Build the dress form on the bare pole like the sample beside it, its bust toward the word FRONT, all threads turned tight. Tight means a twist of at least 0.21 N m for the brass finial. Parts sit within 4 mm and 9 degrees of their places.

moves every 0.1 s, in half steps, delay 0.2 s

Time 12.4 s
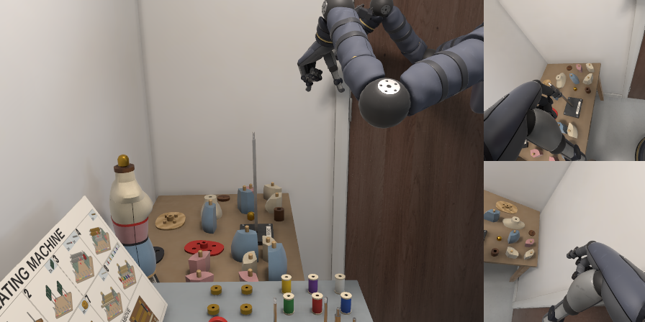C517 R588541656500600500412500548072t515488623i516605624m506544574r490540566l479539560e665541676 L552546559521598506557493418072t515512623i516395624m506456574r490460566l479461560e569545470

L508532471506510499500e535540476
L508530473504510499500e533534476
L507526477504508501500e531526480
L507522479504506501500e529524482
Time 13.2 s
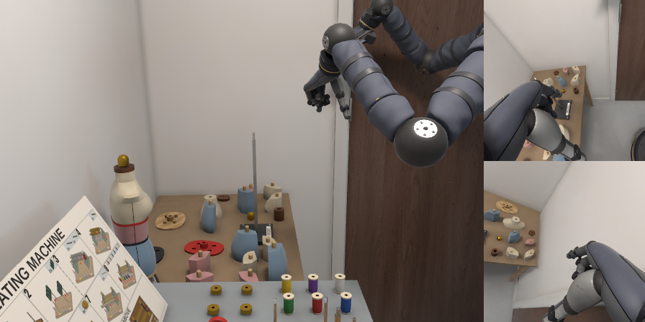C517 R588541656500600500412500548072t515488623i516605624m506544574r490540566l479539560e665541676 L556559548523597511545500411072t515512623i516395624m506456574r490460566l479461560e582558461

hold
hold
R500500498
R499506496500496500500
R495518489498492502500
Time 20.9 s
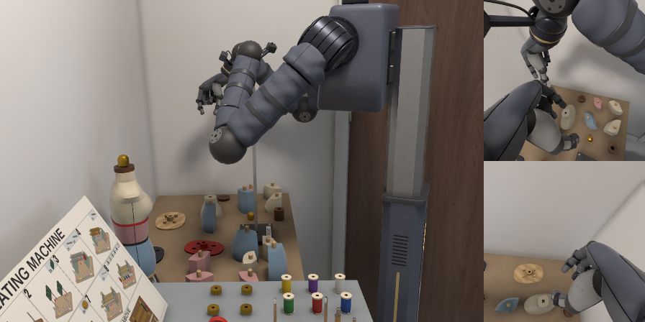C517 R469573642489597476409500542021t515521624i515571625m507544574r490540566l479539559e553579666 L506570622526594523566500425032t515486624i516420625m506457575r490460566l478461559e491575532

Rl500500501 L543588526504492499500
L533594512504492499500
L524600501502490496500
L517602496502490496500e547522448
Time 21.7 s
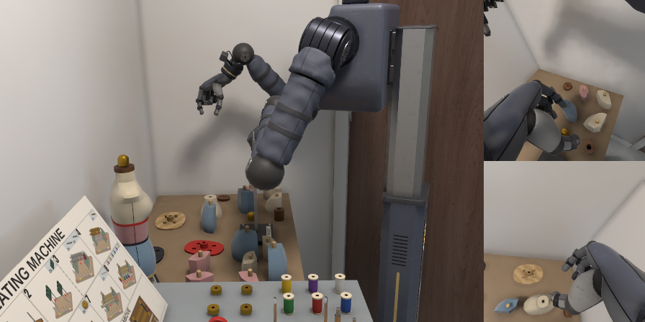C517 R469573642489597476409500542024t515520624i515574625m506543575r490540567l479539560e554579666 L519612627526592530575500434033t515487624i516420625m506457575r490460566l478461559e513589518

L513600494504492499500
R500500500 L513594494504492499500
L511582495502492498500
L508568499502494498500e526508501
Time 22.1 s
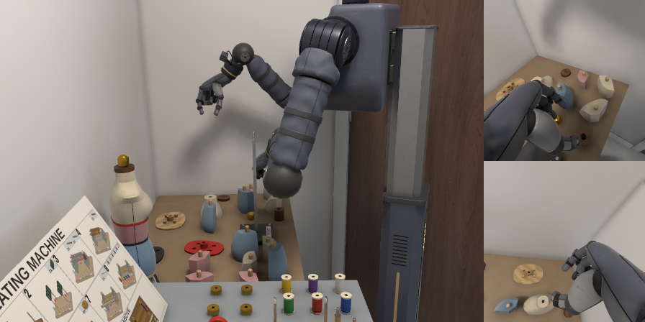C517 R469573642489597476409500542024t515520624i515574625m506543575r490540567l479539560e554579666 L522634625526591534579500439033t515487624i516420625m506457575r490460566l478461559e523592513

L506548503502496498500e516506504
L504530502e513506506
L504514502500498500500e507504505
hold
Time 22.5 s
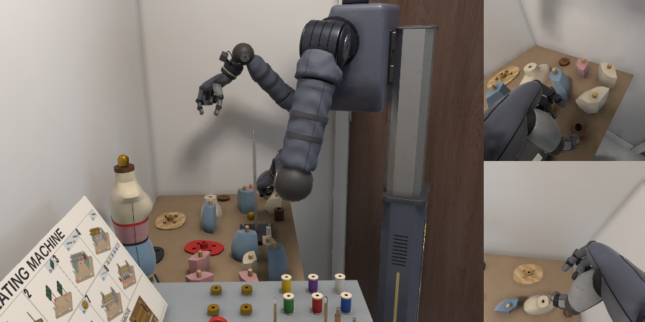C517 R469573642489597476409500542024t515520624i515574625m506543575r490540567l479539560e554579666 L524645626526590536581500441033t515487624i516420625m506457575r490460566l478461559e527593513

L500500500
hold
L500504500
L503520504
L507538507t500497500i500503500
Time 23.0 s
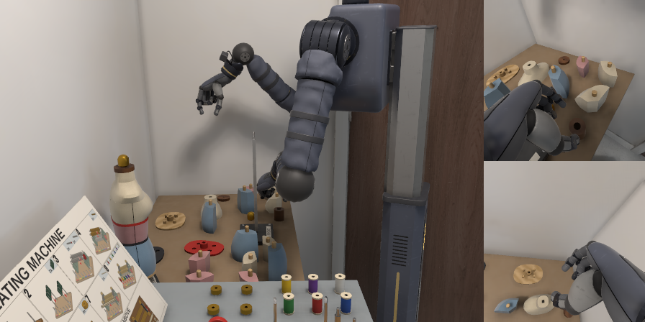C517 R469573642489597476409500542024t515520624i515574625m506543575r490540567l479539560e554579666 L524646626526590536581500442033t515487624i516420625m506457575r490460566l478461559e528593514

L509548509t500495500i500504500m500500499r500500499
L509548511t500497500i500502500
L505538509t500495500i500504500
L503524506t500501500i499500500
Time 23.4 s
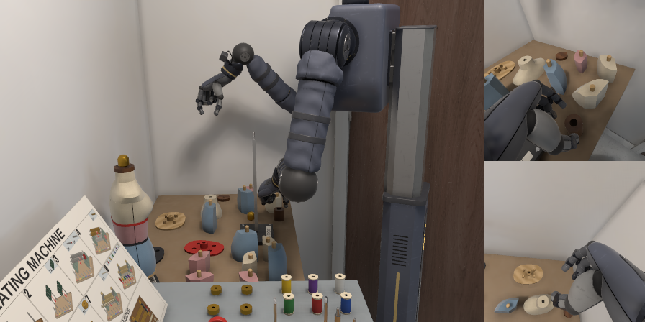C517 R469573642489597476409500542024t515520624i515574625m506543575r490540567l479539560e554579666 L525655628526590536581500442029t515484624i516423625m506456574r490460566l478461559e531595517

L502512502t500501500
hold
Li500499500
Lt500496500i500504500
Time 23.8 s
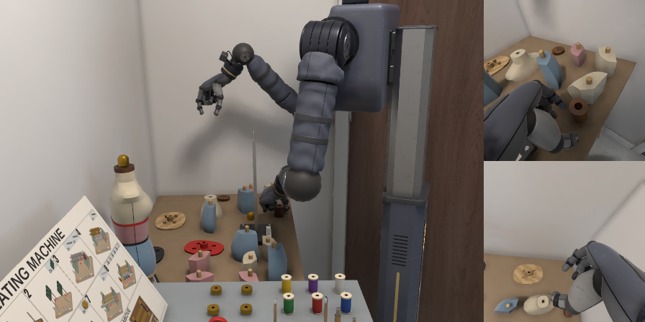C517 R469573642489597476409500542024t515520624i515574625m506543575r490540567l479539560e554579666 L526659629526590536581500442028t515483624i515423625m506457574r490460566l478461559e533595519

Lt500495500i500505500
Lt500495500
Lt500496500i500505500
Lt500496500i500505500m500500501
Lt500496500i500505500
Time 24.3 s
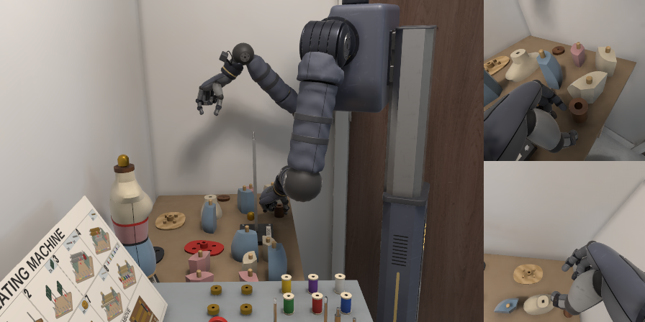C517 R469573642489597476409500542024t515520624i515574625m506543575r490540567l479539560e554579666 L526659629526590536581500442022t515479624i515427625m506457574r490460566l478461559e533595519

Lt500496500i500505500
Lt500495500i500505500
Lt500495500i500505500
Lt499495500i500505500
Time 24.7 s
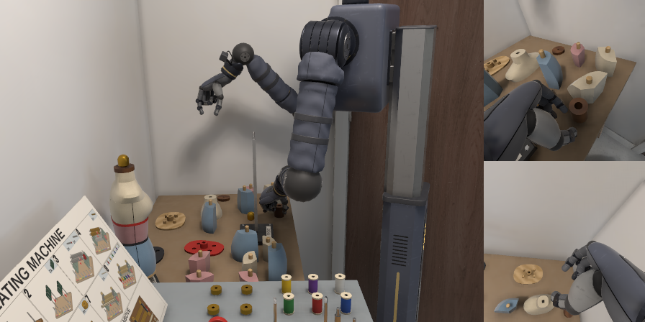C517 R469573642489597476409500542024t515520624i515574625m506543575r490540567l479539560e554579666 L526659629526590536581500442014t515475625i515433625m506457574r490460566l478461559e533595519

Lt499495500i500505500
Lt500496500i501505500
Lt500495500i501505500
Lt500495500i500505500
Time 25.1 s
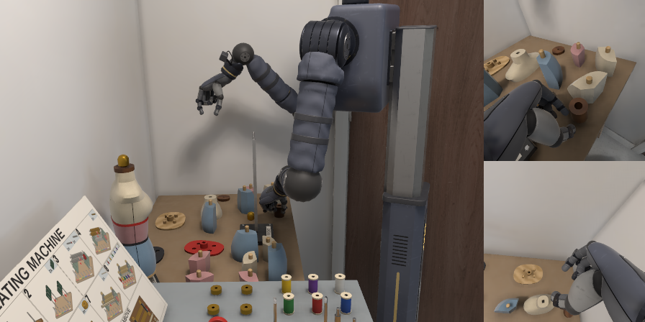C517 R469573642489597476409500542024t515520624i515574625m506543575r490540567l479539560e554579666 L526659629526590536581500442005t515469625i515439626m506457575r490460566l478461559e533595519

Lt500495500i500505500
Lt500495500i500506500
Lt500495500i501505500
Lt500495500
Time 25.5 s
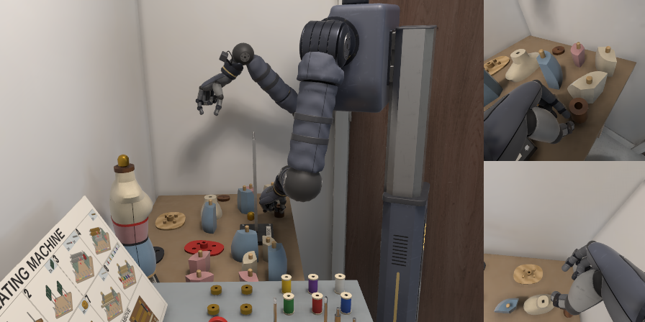C517 R469573642489597476409500542024t515520624i515574625m506543575r490540567l479539560e554579666 L526659629526590536581500442000t515463625i516445626m506457575r490460566l478461559e533595519

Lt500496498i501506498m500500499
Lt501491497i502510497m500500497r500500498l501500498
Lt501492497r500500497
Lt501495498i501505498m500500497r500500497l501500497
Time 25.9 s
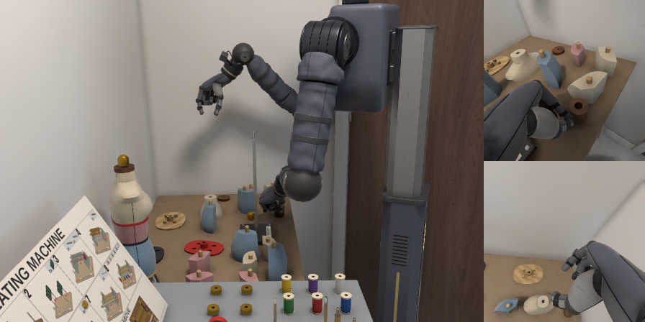C517 R469573642489597476409500542024t515520624i515574625m506543575r490540567l479539560e554579666 L526659629526590536581500442000t515460624i517449626m506457574r490460565l479461559e533595519

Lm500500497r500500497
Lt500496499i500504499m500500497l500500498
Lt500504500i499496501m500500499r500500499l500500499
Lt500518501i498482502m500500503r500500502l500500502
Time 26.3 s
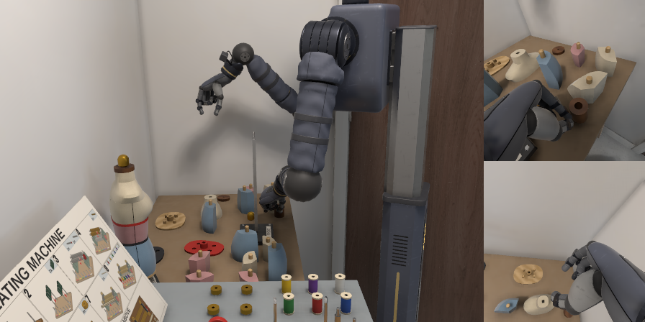C517 R469573642489597476409500542024t515520624i515574625m506543575r490540567l479539560e554579666 L526659629526590536581500442000t515460624i517449626m506457570r490460562l479460556e533595519

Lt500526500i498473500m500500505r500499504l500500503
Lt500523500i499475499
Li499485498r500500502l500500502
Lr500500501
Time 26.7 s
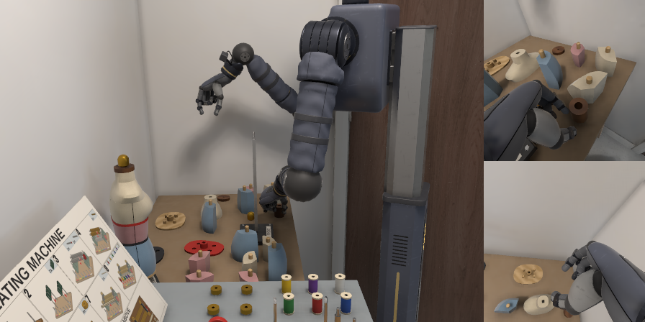C517 R469573642489597476409500542024t515520624i515574625m506543575r490540567l479539560e554579666 L526659629526590536581500442026t515482625i515425626m506457574r490459565l479460558e533595519

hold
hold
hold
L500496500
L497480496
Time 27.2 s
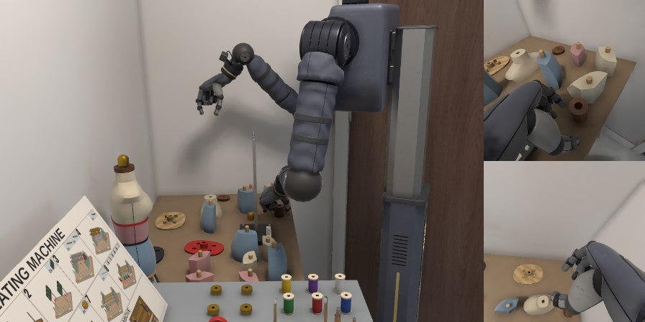C517 R469573642489597476409500542024t515520624i515574625m506543575r490540567l479539560e554579666 L526659629526590536581500442034t515487624i515419625m506457574r490459566l478461559e533595519

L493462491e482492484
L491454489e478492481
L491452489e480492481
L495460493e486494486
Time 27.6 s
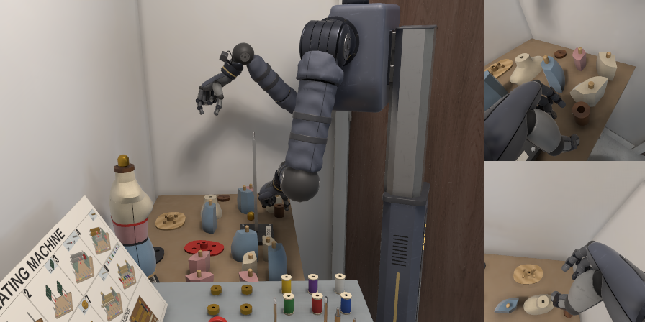C517 R469573642489597476409500542024t515520624i515574625m506543575r490540567l479539560e554579666 L525652627525590536581500442034t515487624i515419625m506457574r490459566l478461559e530594516

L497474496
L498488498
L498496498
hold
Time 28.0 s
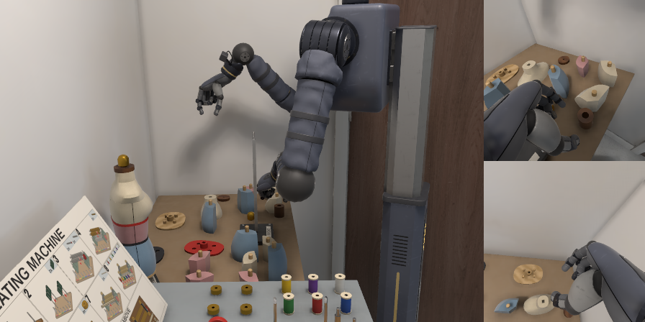C517 R469573642489597476409500542024t515520624i515574625m506543575r490540567l479539560e554579666 L524646626525590536581500442034t515487624i515419625m506457574r490459566l478461559e528593514

hold
L504496502502490498500
L505494505506478497500
L509492507511472495500
L513492508511470495500
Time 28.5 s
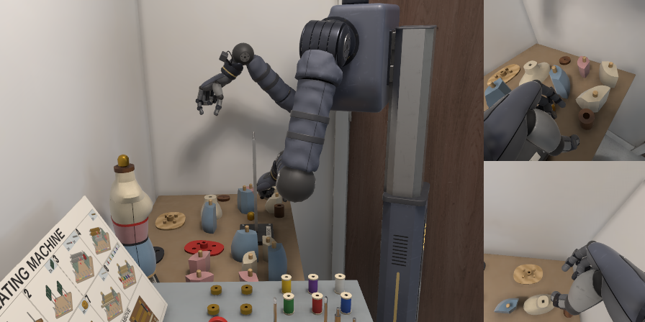C517 R469573642489597476409500542024t515520624i515574625m506543575r490540567l479539560e554579666 L524645626524589538584500446034t515487624i515419625m506457574r490459566l478461559e532594514

L511496507511468495500
L509502509511466495500e569506515
L507508509512466498500e566502519
L507512509512468498500
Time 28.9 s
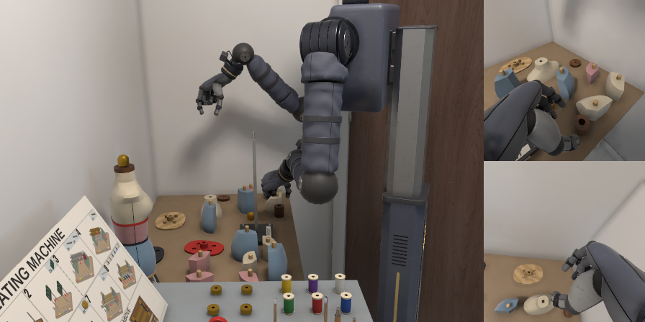C517 R469573642489597476409500542024t515520624i515574625m506543575r490540567l479539560e554579666 L526644628517585550595500467034t515487624i515419625m506457574r490459566l478461559e547596516

L507512507510472497500
L503510504508476499500
L502506502506486501500
hold
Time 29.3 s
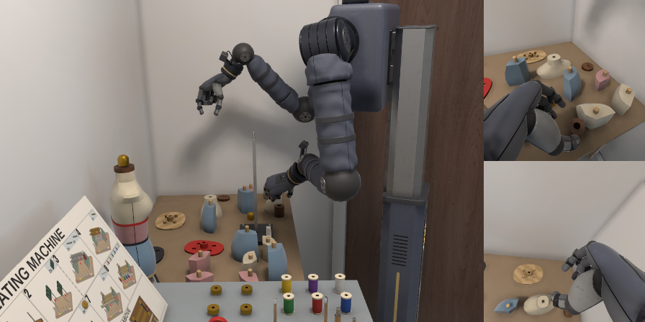C517 R469573642489597476409500542024t515520624i515574625m506543575r490540567l479539560e554579666 L527646630507580560599500490034t515487624i515419625m506457574r490459566l478461559e560596520

hold
hold
L501520506
L502540516t500496500i500503500
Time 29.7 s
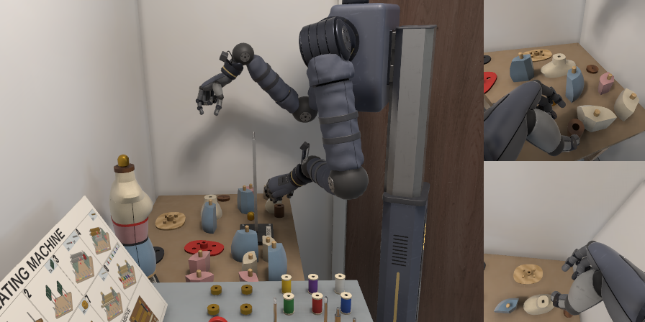C517 R469573642489597476409500542024t515520624i515574625m506543575r490540567l479539560e554579666 L527647631504579562600500494034t515487624i515419625m506457574r490459566l478461559e561596520

L501546520t500494500i500505500
L499546520t500497500i500503500
L500536516t500495500i501504500
L501524508t500501500i500499500e492502517
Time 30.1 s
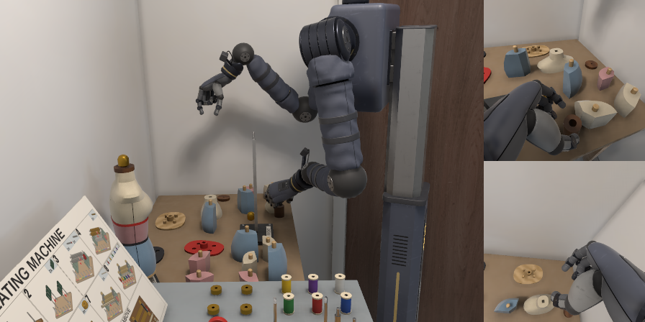C517 R469573642489597476409500542024t515520624i515574625m506543575r490540567l479539560e554579666 L527655634504579562600500494028t515483624i515423625m506457574r490459566l478461559e561596527

Li500499500e493502507
L500502500
L500500500
Lt500496500i500504500
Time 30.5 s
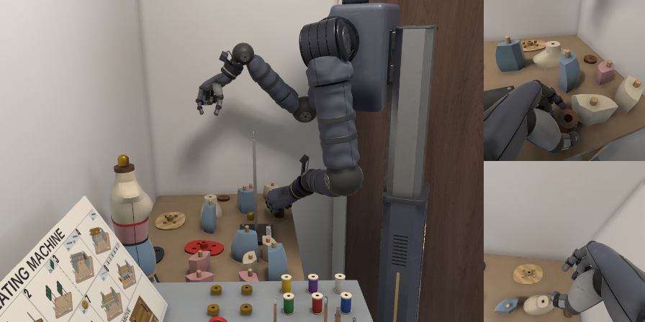C517 R469573642489597476409500542024t515520624i515574625m506543575r490540567l479539560e554579666 L527659636504579562600500494028t515483624i515423625m506457574r490459566l478461559e560597529

Lt500495500i500505500
Lt500495500
Lt500496500i500505500
Lt500496500i500505500
Lt500496500
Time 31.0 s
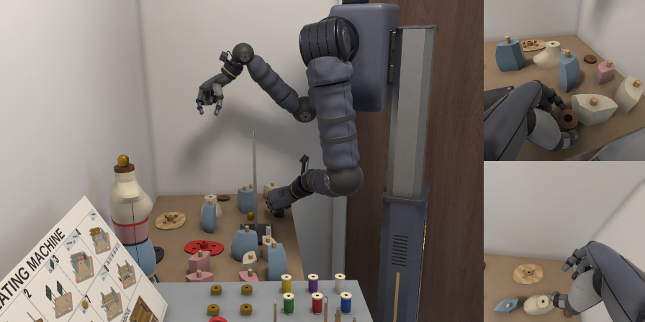C517 R469573642489597476409500542024t515520624i515574625m506543575r490540567l479539560e554579666 L527659636504579562600500494022t515479624i515427625m506457574r490459566l478461559e560597529

Lt500496500i500505500
Lt500498500i500502500
Lt500493498i501507498m500500499r500500499l500500499
Lt501488497i502512497m500500497r500500497l501500497
Lt501486496i502514496
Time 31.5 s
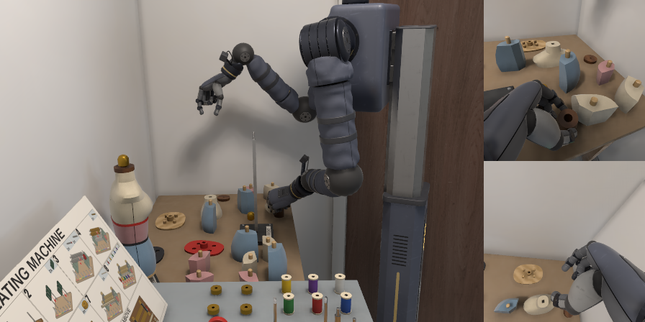C517 R469573642489597476409500542024t515520624i515574625m506543575r490540567l479539560e554579666 L527659636504579562600500494017t515476625i515431626m506457574r490459566l478461559e560597529

Lt501486497m500500497r500500497
Li501514497m500500497r500500497l500500498
Lm500500497l500500498
Lm500500497r500500497l500500498
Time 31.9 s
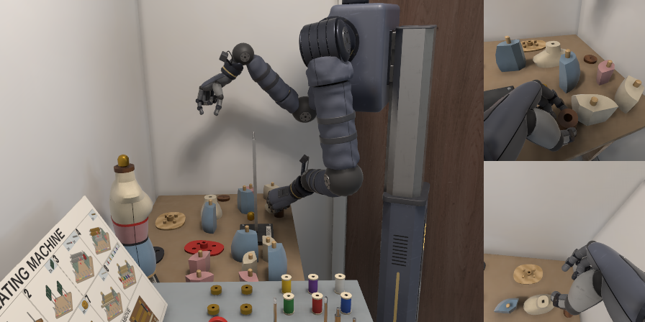C517 R469573642489597476409500542024t515520624i515574625m506543575r490540567l479539560e554579666 L527659636504579562600500494015t515475624i516432625m506457571r490460562l479460556e560597529

L500496500i502514496m500500497r500500497l500499498
L500476500
L498450498m500500497r500499497l500499498
L496428498500510500500e488500470
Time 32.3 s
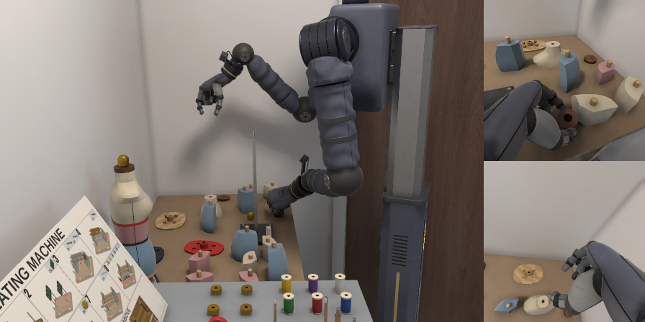C517 R469573642489597476409500542024t515520624i515574625m506543575r490540567l479539560e554579666 L527658636504579562600500494016t515475624i515432625m506456567r490460559l479460554e560597528

L495414495500520500500e463502461
L491404491500528500500m500499498r499499499l500499499e443502456
L489396491500532500500e427498458
L489392491500534500500e416496467
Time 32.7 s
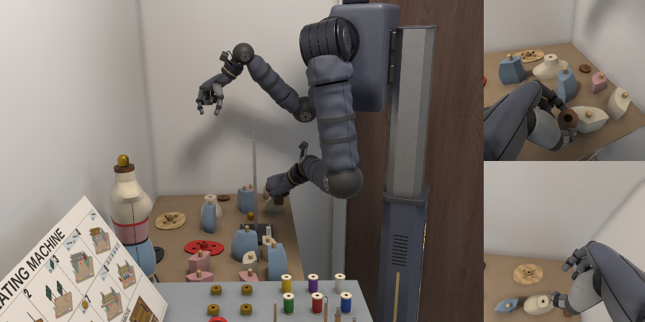C517 R469573642489597476409500542024t515520624i515574625m506543575r490540567l479539560e554579666 L527642635510579561599500484016t515475624i515432625m506456564r490459557l478459552e554597520

L489392489500534500500e410492476
L489392489500534500500e407488486
L491392491500534498500e404482496
L491394491500534498500e402478505
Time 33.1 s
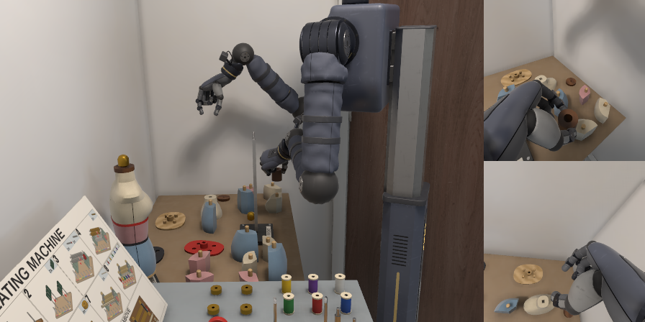C517 R469573642489597476409500542024t515520624i515574625m506543575r490540567l479539560e554579666 L525618632524579556592500460016t515475624i515432625m506455563r490458556l478458551e535595515

L489394491500534500500e401472513
L489394489500534500500
L488392486500534498500
L484394480500534498500
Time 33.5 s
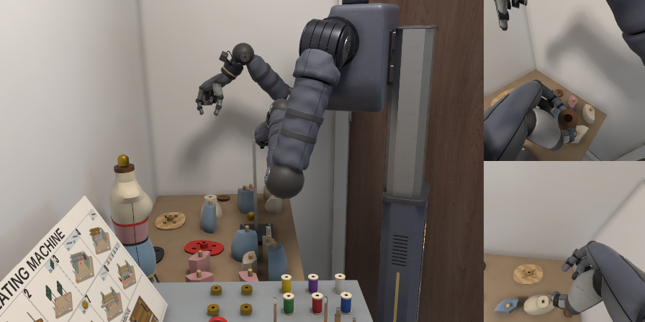C517 R469573642489597476409500542024t515520624i515574625m506543575r490540567l479539560e554579666 L523595629538579548578500438016t515475624i515432625m506455563r490458556l478458551e514589517

L480402471500534500500
L468422451500534500500
L456446432500534498500
L450472419500532498500
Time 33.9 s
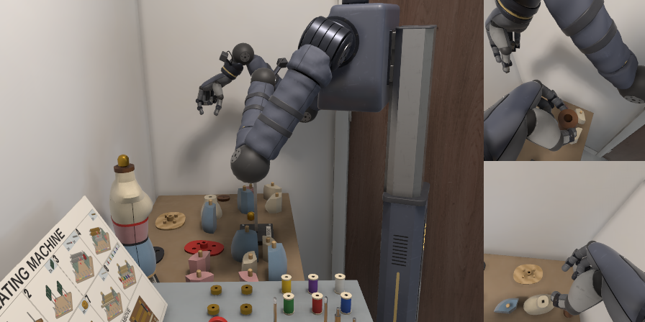C517 R469573642489597476409500542024t515520624i515574625m506543575r490540567l479539560e554579666 L520573623548579537560501420016t515475624i515432625m506455563r490458556l478458551e495578517

L449490415500530498500t502485497r500499499
L455498426500528498500
L465502441500522498500
L477508461500514498500
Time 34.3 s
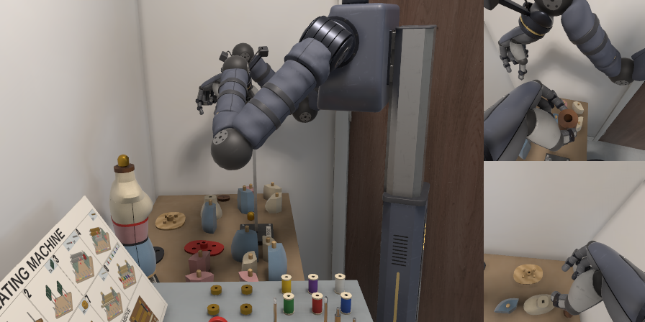C517 R469573642489597476409500542024t515520624i515574625m506543575r490540567l479539560e554579666 L509567605556579524539500408016t515475624i515432625m506455563r490458556l478458551e491565497

L487514476
L493510489
hold
L500500500
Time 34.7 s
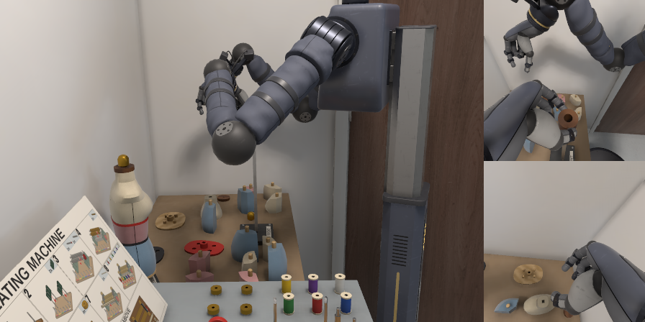C517 R469573642489597476409500542024t515520624i515574625m506543575r490540567l479539560e554579666 L505569597559579519531500405016t515475625i515432625m506455563r490457556l478458551e493562490

hold
L502502500
L502506500498500500500
L500512500496500498500
L500514500496500498500
